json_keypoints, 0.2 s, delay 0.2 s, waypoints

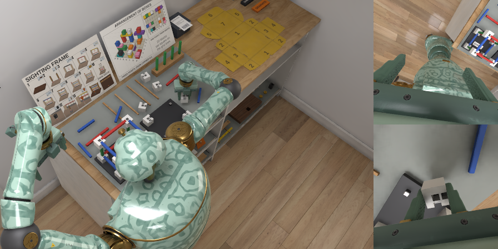R 223 -654 75, 0 -1 -100, -82 -58 0, 38. L 326 123 556, 0 0 -100, 0 -100 0, 110. Base. Camera -213 461 1612, 19 -53 -83, -89 -45 9
{"right": {"points": [222.4, -652.7, 195.3, 246.3, -637.0, 75.2, 199.2, -670.4, 75.4]}, "left": {"points": [326.1, 123.2, 676.0, 325.7, 58.1, 556.1, 325.5, 188.1, 556.0]}, "base": [0.0, 0.0, 0.000]}

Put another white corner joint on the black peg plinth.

{"right": {"points": [240.5, -638.5, 203.1, 262.8, -631.1, 83.1, 218.1, -646.3, 83.1]}, "left": {"points": [325.5, 123.6, 676.2, 325.5, 58.4, 556.3, 325.2, 188.4, 556.1]}, "base": [0.4, 0.2, 0.000]}
